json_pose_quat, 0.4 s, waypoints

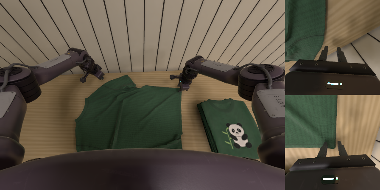R 623 -269 25, 17 0 -98, 98 -1 17, 34. L 690 301 78, 36 0 -93, 56 80 22, 30. Base. Head 0 58. Camera 127 0 734, 53 0 -85, 0 -100 0
{"right": {"position": [0.623, -0.269, 0.025], "rotation": [0.063, 0.707, 0.702, 0.061], "gripper": 0.034}, "left": {"position": [0.690, 0.301, 0.078], "rotation": [0.176, 0.313, 0.932, 0.058], "gripper": 0.030}, "base": [0.000, 0.000, 0.000], "head": [-0.003, 1.012]}

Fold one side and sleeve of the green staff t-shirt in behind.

{"right": {"position": [0.629, -0.270, 0.031], "rotation": [0.070, 0.705, 0.702, 0.069], "gripper": 0.042}, "left": {"position": [0.672, 0.301, 0.090], "rotation": [0.146, 0.356, 0.921, 0.056]}, "base": [-0.001, 0.000, 0.000], "head": [-0.005, 1.011]}
